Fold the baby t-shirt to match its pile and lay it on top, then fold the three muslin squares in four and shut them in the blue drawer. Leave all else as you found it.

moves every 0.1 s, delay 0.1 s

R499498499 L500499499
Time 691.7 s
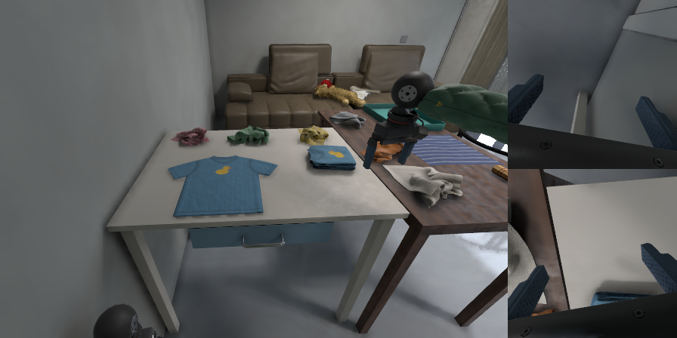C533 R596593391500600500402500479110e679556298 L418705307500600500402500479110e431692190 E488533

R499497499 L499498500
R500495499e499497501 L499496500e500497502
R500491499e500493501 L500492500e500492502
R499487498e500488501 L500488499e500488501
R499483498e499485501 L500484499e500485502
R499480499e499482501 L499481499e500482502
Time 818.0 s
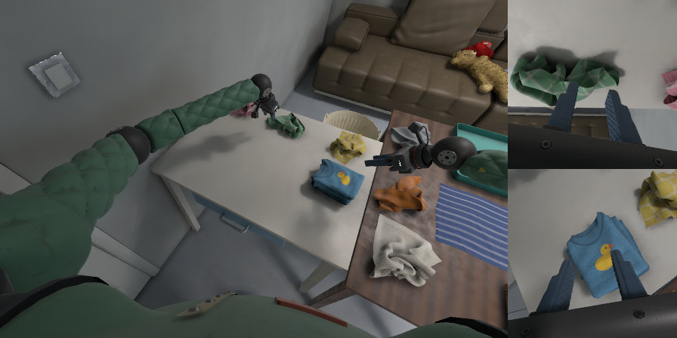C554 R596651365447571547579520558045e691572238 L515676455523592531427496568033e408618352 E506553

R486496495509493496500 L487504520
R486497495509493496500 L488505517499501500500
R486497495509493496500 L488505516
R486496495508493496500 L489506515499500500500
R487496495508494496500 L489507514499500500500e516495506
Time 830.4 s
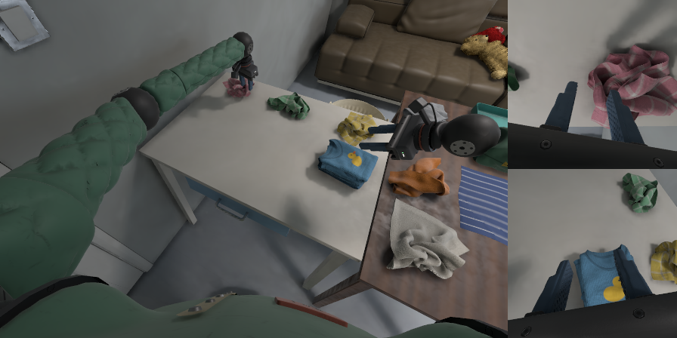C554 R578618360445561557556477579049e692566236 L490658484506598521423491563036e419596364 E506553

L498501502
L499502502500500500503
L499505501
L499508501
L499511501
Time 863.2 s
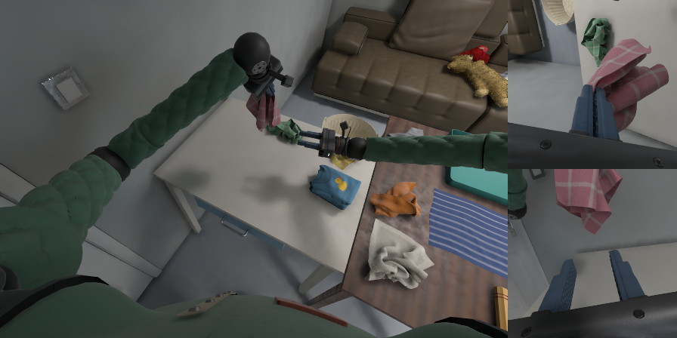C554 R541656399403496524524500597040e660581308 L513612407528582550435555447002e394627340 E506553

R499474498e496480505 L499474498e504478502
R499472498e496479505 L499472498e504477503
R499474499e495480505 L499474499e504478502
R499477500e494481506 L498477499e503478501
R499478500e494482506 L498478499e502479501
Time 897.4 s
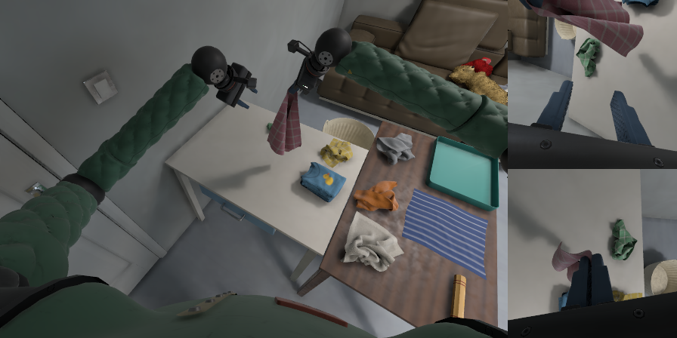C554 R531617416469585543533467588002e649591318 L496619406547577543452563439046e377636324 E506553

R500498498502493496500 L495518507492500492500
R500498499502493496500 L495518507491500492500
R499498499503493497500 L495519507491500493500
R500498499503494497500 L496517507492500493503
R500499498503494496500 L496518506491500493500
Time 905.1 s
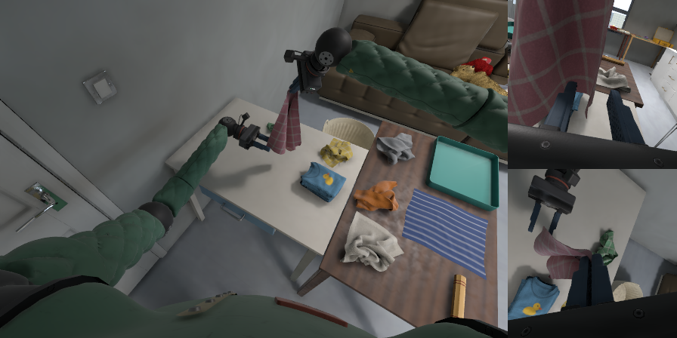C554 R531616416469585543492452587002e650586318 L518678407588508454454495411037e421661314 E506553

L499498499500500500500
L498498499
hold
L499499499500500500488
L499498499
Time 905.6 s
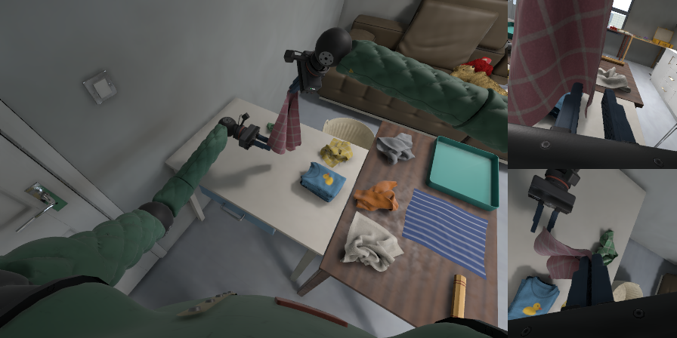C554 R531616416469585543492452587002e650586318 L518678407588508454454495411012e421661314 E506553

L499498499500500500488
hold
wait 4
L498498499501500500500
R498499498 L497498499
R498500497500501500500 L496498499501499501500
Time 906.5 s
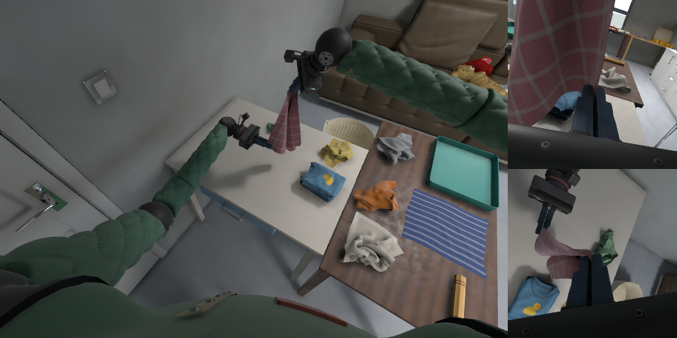C554 R531616416469585543492452587002e650586318 L518678407588508454454495411002e421661314 E506553

R497500496500502500500 L494498500502499502500
R497500495499502501500 L492497501503500503500
R496500495499503501500 L491497501503500503500
R497501495499503501500 L490497501504499504500
R496501494499503501500 L489497502504499504500
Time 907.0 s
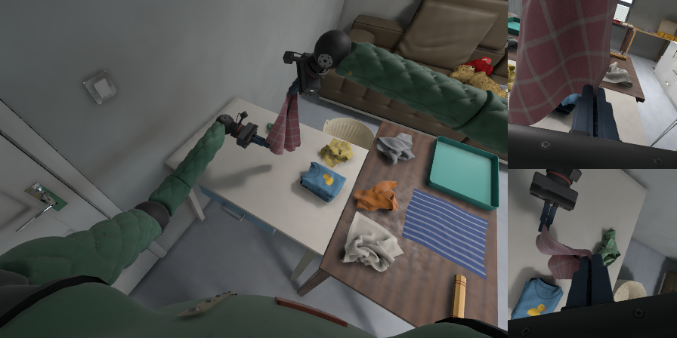C554 R530617414469585544496453588002e649587318 L515677407588514455455497411002e416661314 E506553

R496501494499504501500 L488496503505499504500
R496502493499504501500 L487495502505499505500
R496503493499504502500 L485495502505499505500
R495503492499505502500 L485496503506499505500
R495503492499505501500 L486496503506499506500
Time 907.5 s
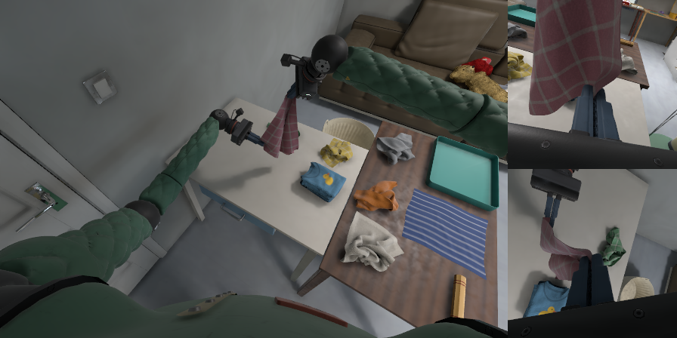C554 R529619412470585544503455589002e649589317 L509676409587525458457501410002e411659314 E506553

R495503492499505501500 L485495503506498507500
R495503492499505502500 L484495503506498506500
R495504491499505502500 L483495503507499506500
R495504491499505502500 L485495503506499506500
R495504491499505502500 L485495503506499507500
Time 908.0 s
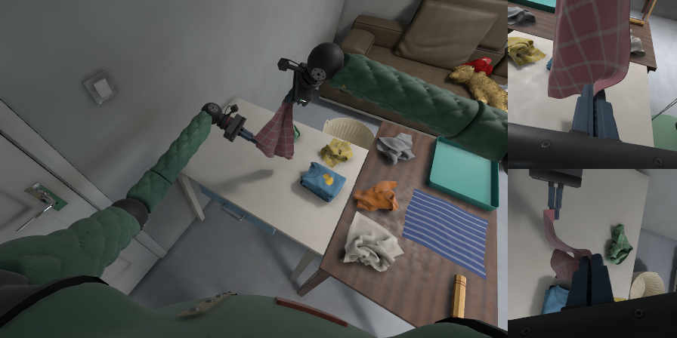C554 R527622408472585545513457589002e649592317 L501674411584540465459507409002e401656315 E506553

R496504491499505502500 L484495503507499507500
R496504492499505501500 L485494503507499506500
R495504492498505501500 L485495503506499506500
R495504492498505502500 L486494502506499506500
R496504492499504502500 L486495502506499506500
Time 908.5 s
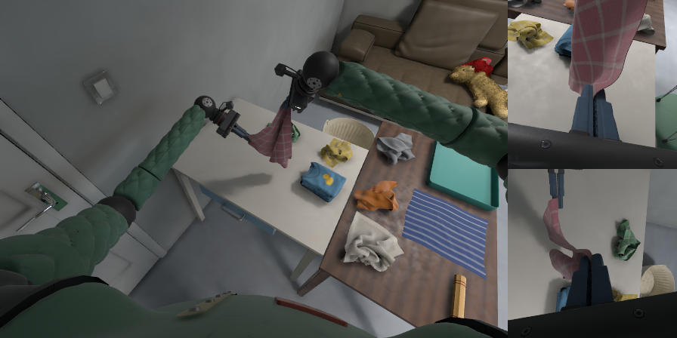C554 R525625404473585545523460589002e648596316 L493672413579554472459512409002e392652315 E506553

R496504492500504501500 L487495502506499506500
R496504492499504501500 L488495502505499506500
R496504493499504501500 L489495501505499505500
R497504494499503501500 L490495501504500505500
R497505494499503501500 L490495501504500505500
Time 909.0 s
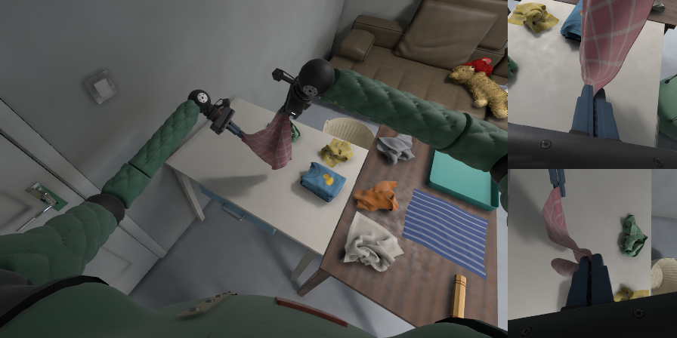C554 R523628401475585546530462587002e647598316 L487670415574564478460517410002e387650315 E506553

R497506493499503501500 L490493501505499505500
R496507493499503501500e495504502 L490494501505499505500
R496507493500504500500 L490493501505500505500
R496507493500504500500 L489493501505500506500
R496509492499503501500 L489492501505499506500
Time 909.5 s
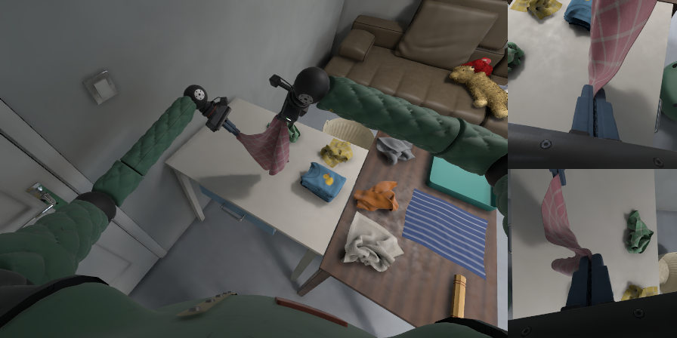C554 R521632398477586546536464586002e646601316 L481668416567573485458520411002e381646315 E506553

R497508493499503501500 L490492501505499505500
R497509493499504500500 L489492501505499506500
R496509493499504500500 L489491501505499506500
R495509493499504501500 L490491501505500506500
R496509492499503501500 L490492501505500506500
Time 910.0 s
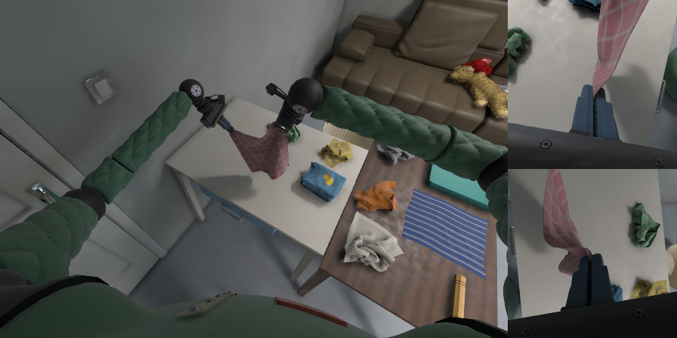C554 R519638395479586546542466584002e644605315 L475665417559580493457524413002e376642315 E506553

R497510492499503500500 L489492501505500506500
R497510493499503500500 L490492500505499505500
R496510493499504500500 L491491500505499505500
R497509493499504500500 L490491500505499506500
R497509493500503500500 L491491501505500506500
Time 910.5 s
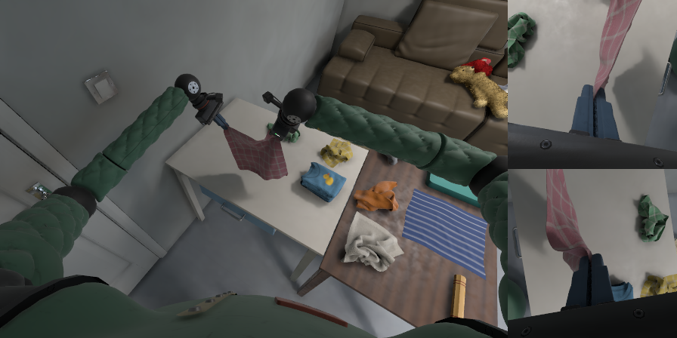C554 R517643392481587545547468582002e642609315 L470662418551586500456527414002e372640315 E506553

R497509493500503500500 L492492501504500505500
R497509494499503500500 L492492500504500505500
R497509494499503501500 L492492500504500505500
R497508494 L493493500504499504500
R498507494500502500500 L494494500503499504500e498493506
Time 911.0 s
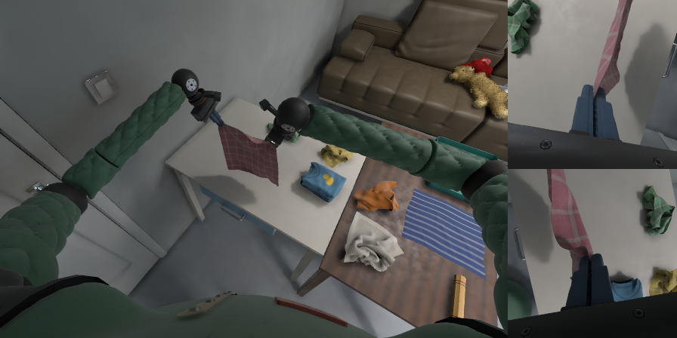C554 R515649389483587545552469579002e640614314 L465658419542590508453529417002e367635316 E506553

R498506495499502500500 L495494499503500504500
R498506496499502500500 L495493500503500504500
R499505496500502500500 L495494500503500503500
R500504496500502500500 L496495500502500503500
R500503496 L497495499502500502500
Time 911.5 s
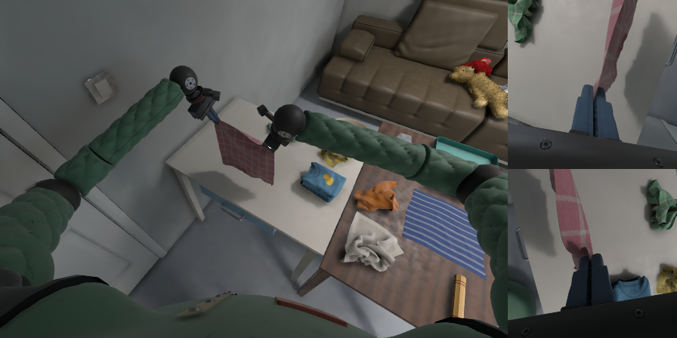C554 R514653387485588545555470578002e638616314 L462655420536592513452530418002e364632316 E506553

R500502497500501500500 L499496499502500502500
R500501498 L499497499
R500500498
hold
L501498498
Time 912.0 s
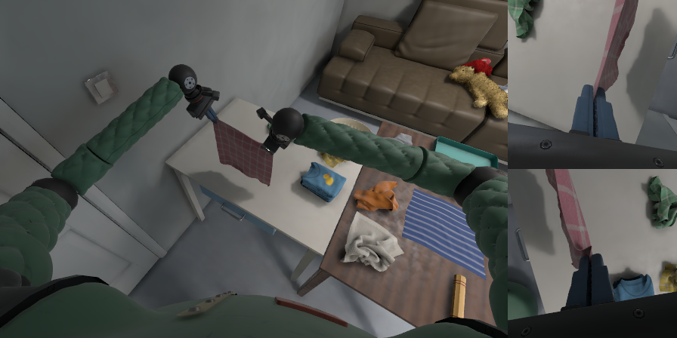C554 R513654387485588545556470577002e638617314 L461654420534593515451531418002e364632317 E506553

hold
hold
hold
R501499499
R502499499
R503499499 L502498499
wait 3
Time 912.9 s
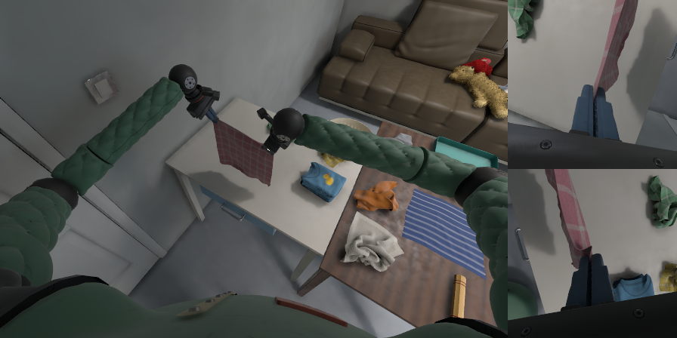C554 R514654387485588545556470577002e638617313 L461654420534593515451531418002e364632317 E506553

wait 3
R500500497 L500499497
R499502495500500501500 L499501495500500501500
R498504492500500503500 L497503493
R497506490500499504500 L495505491499500502500
R495508489501499504500 L494507490499500502500
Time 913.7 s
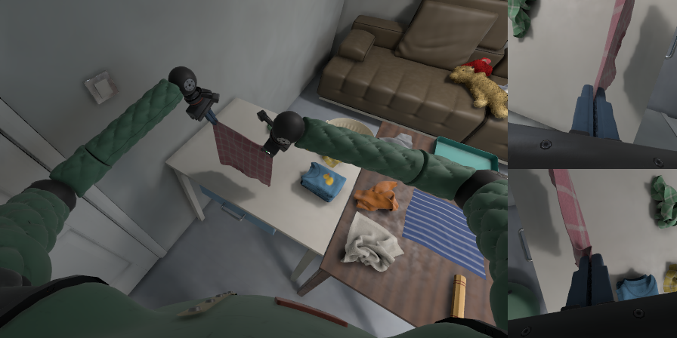C554 R513656385483588545557471577002e638618312 L460656418533593514451530418002e363632315 E506553

R495509489501499505500 L494509490499500502500
R495510489501499505500 L494510490499500502500
R496510490500499505500 L495510490498500502500
R497510492500499505500 L496510492498500502500
R499510495500499504500 L498509496499500502500
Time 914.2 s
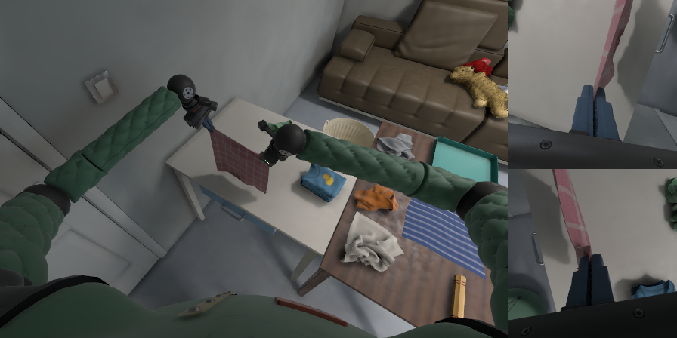C554 R510662380474585545557476578002e640624306 L456662414529595511450525417002e360633312 E506553

R501509499500499503500e502502497 L501508499499500502500
R503508502500499503500 L503508502499500502500
R506508506499499502500 L505508506499501502500
R508509509498499501500 L507508509498501502500
R509508512498499501500 L509507512
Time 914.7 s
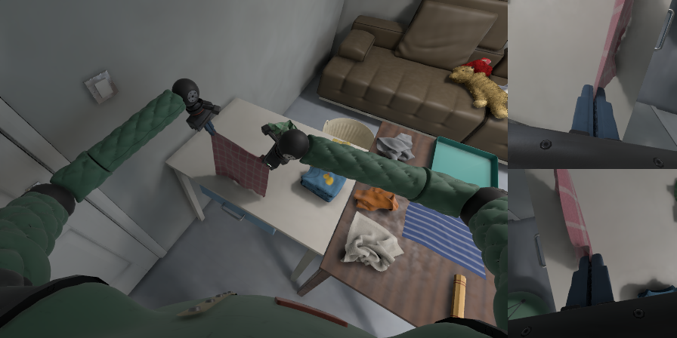C554 R511667382470584544557479579002e642624304 L457667415526596509448522417002e362634313 E506553

R510508513498500501500 L510508513499500501500
R510508513499500501500 L510508514499500501500
R510508513499500501500 L510507514499500501500
R510509513499500501500 L510508513499500501500
R510509512499499501500 L509509512499500501500
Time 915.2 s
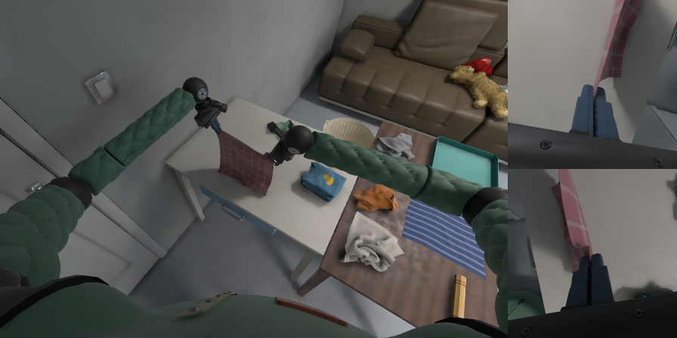C554 R516672389468585541557483580002e643624303 L462672423525597506448518417002e370635319 E506553

R508509511 L509509512
R508509511 L508509511
R508510510 L507510510500500501500
R508511510499500500500 L508511510
R508512511 L509511511
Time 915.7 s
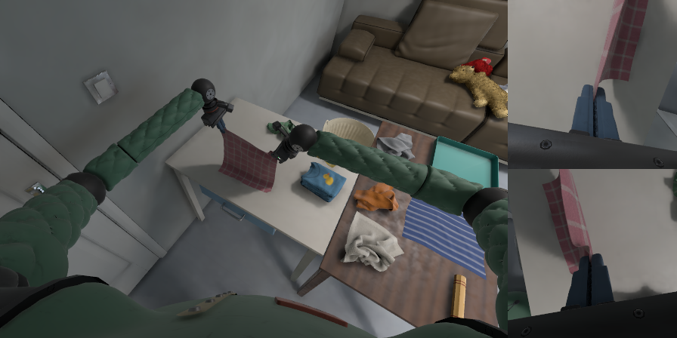C554 R520678395467585540556484581002e643623303 L466678429523597505448517416002e378636324 E506553

R508512512 L509511512500500500500
R509513512500500501500e495499505 L508512512
R509513512 L508512512500500501500
R509512512 L509512512
R508513511500500500500 L508513511
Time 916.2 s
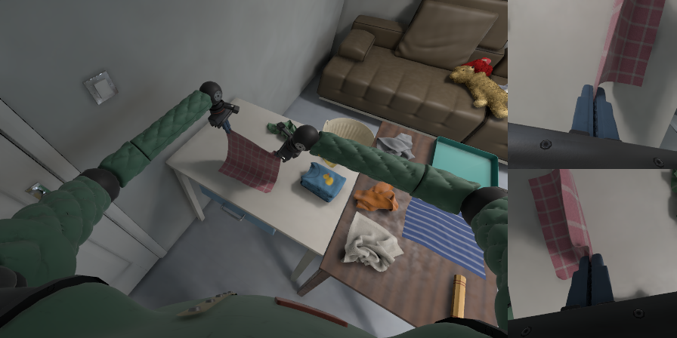C554 R524686402466585539556485581002e642624303 L471686436523597504448516416002e386637328 E506553

R508512511 L508512511500500500500e522498514
R508512511499500500500 L507512511e522496515
R508512511 L507511511500500500500
R507512510 L508512510
R507512509 L507511510
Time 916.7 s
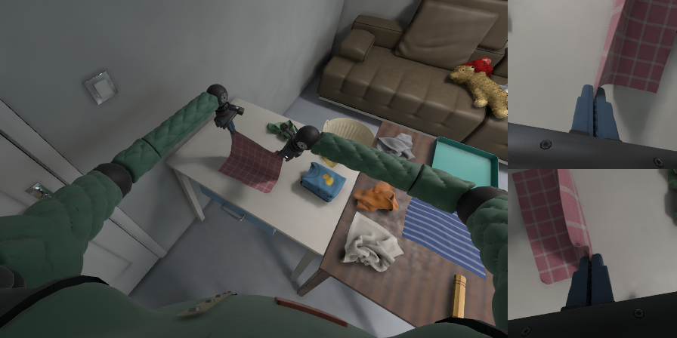C554 R529694409466586538556486581002e640624304 L475693443523597503448515416002e394636332 E506553

R506510509 L506510509500500500500
R506509508 L506509508
R505509508 L505508508500500501500
R505508507 L505507507
R504506505 L504506506
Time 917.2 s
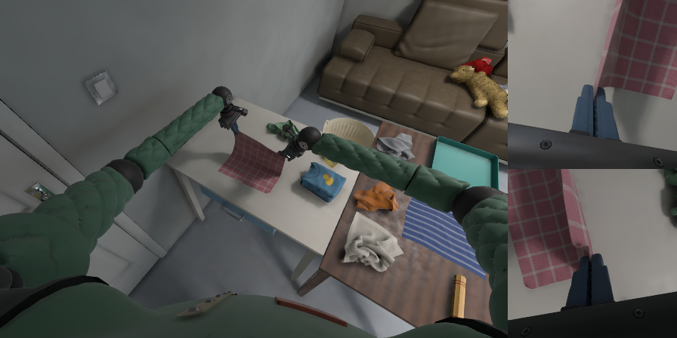C554 R531700414466586538556486581002e638626305 L478699448522597503447514416002e401636336 E506553

R503504504500500500500 L502505504
R502503503 L502503503
R502502502 L502502502
R501501501 L501500501
L500499500
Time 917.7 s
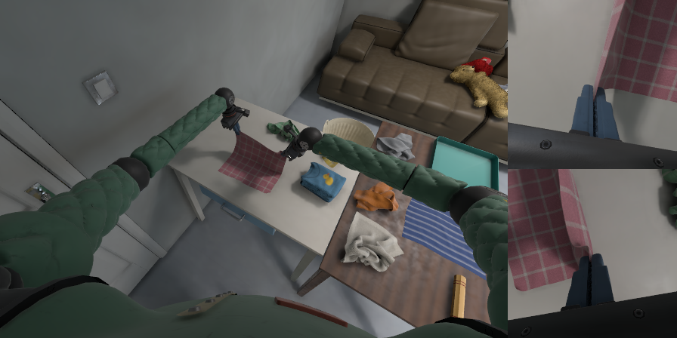C554 R533702416466586538556486582002e637626305 L480702450522598503447514416002e405636337 E506553

hold
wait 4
R499498498 L498498499
hold
R499498499
hold
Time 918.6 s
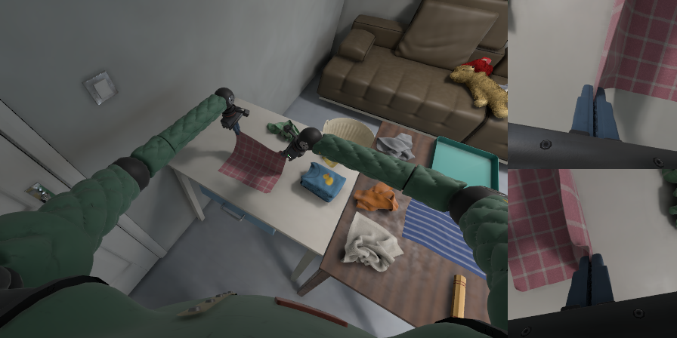C554 R533702416466586538556486582002e637626305 L479702450522598503448514416002e406636337 E506553

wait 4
R499499498500500501500 L499498498
R498499497501500502500 L498498496500500499500
R497499495503500503500 L496499494501500498500
R496499494504499504500 L495499493501500498500
R496499493505499505500 L494499490502500498500
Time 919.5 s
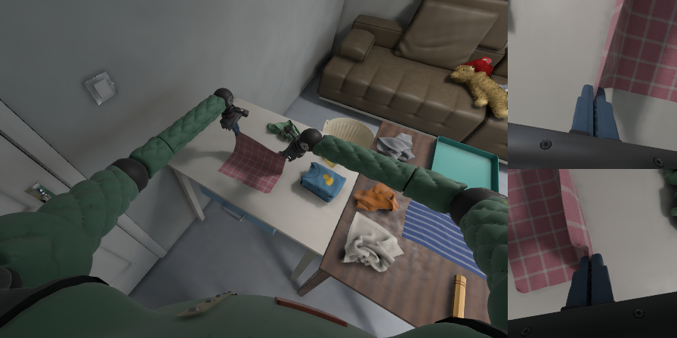C554 R532703415463584540557486581002e638628303 L478702449524597504448516416002e403637335 E506553

R495500492506500505500 L493499489502499497500
R494502491506500505500 L492499489503499497500
R493501490507499506500 L492499488503499496500
R494501490506499505500 L492500488503499496500
R495500491505500504500 L492500488502499497500
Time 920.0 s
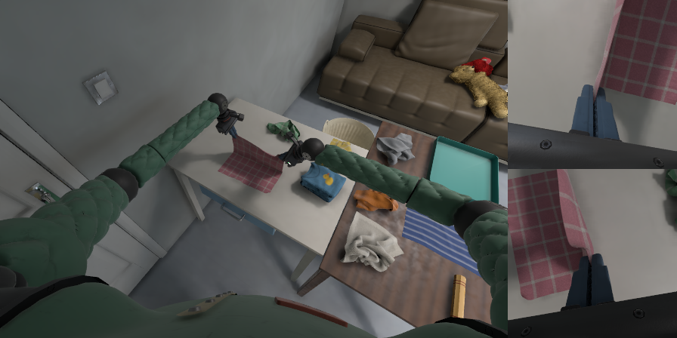C554 R530704411454575548557483580002e640633295 L475702444529595508450522416002e394642328 E506553

R494501491505500503500 L494500488502500498500
R494501491504500502500 L493500489503500498500
R494502491503501500500 L493500490503499497500e492503493
R495501492502501499500 L494500490503499497500
R494504490502501499500e494506500 L494503490
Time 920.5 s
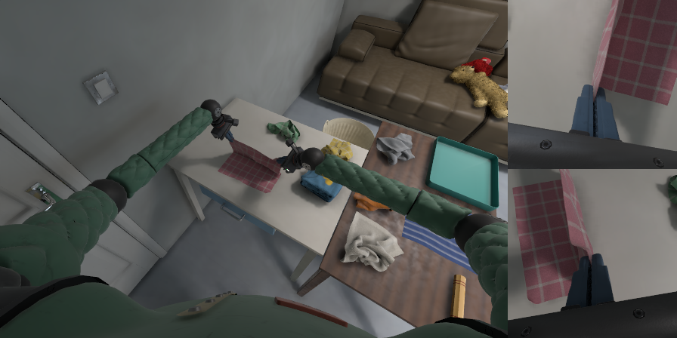C554 R527705408453570554558479579002e640638290 L471703439533594513452528417002e387644322 E506553

R495504491502500499500e494505501 L495504490502500498500
R495505491502500498500e493508499 L495505491503499498500
R495505491502501498500e492510497 L494506489503499498500
R494506490502501499500 L494506490503499498500
R494506491503501499500 L494507490503500498500
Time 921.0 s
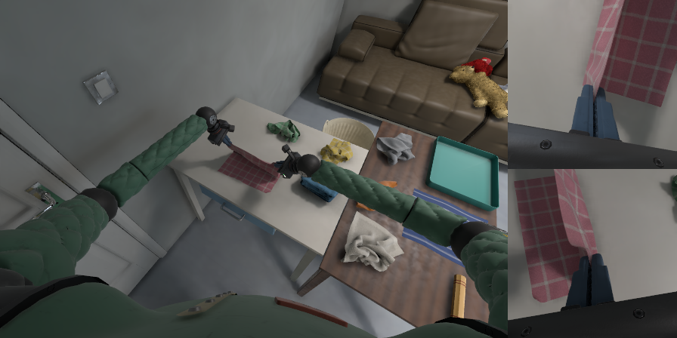C554 R524708403455569556558475577002e638642287 L468706434536592518454534418002e382647315 E506553

R495507491 L495508490503500498500
R495507492502501498500 L495508491502499499500
R495508492502501498500 L495508491502499498500
R495508491502500499500 L495507492503499498500
R496507492502500499500 L494508491503499498500
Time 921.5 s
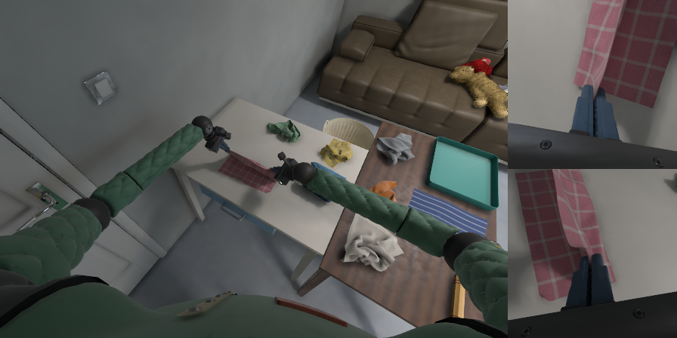C554 R522712400457568559559471576002e636647283 L466711430538590521456538418002e379649310 E506553

R496508491502501499500 L496508491503499498500
R495509492502501498500 L496509491504499498500
R495509492502500498500 L496510491504499498500
R496509492502500498500 L495510492503499497500
R497510492e488513491 L495511492503499497500
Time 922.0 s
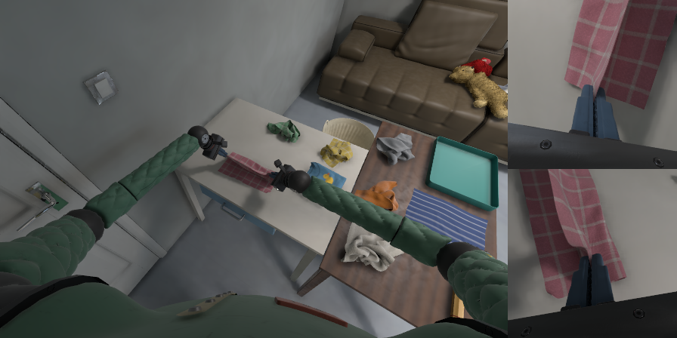C554 R519717397459567562558467574002e633652279 L463716426541587527459544420002e376652303 E506553

R495510493502501499500e479524480 L496510492504499498500
R496508494502501499500e471531471 L497509492503499498500
R496508493501501498500e467532468 L497508493503500498500
R499508494501501498500e468528471 L497508494503500498500
R500505497e478517483 L499505496
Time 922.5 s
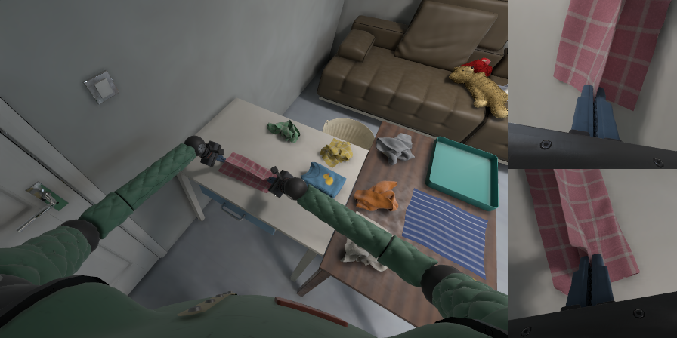C554 R517722393462567564558464573002e622664266 L461722423544584532462550422002e374655297 E506553

Re491506496
hold
R501499499
hold
hold
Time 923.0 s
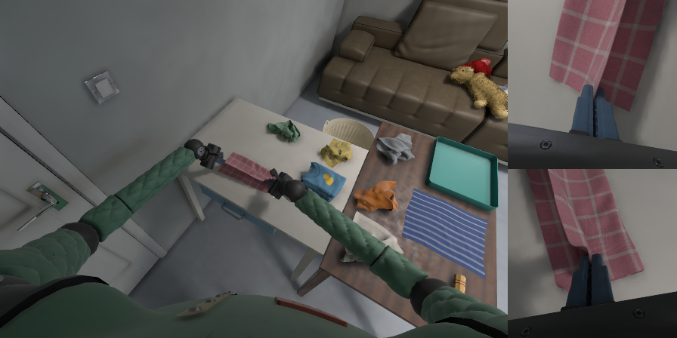C554 R517724393463567564558463573002e617669261 L461724422545583534463552423002e374656296 E506553

hold
R501498498 L501497498
hold
hold
hold
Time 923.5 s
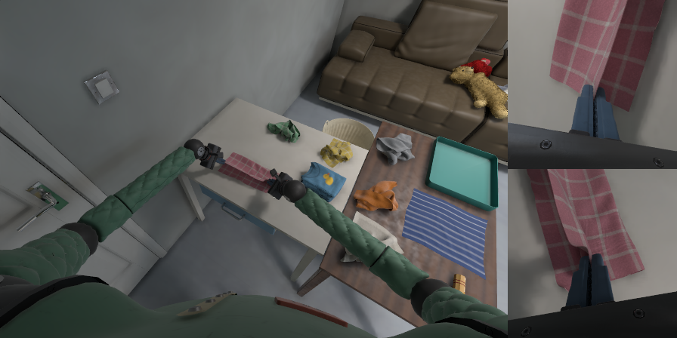C554 R517724393463567564558463572002e617669261 L461724422545583534463552423002e374656296 E506553

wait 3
R501497500 L502496500
R502494502499499500500 L503494502499500501500
R504490504497499501500 L504490504498500502500
R506487506496500501500 L505487506497501503500
R506485508496500501500 L506485508496502503500
